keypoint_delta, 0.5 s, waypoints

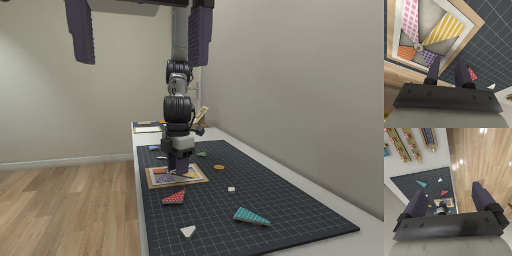R -45 -24 217, 0 100 0, -96 0 -28, 94. L -39 255 587, 0 100 0, 62 0 -79, 33. Base. Camera 314, 0 22 97, 100 -1 0

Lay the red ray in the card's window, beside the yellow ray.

R500500500 L506510397515499492483499510 B500500500
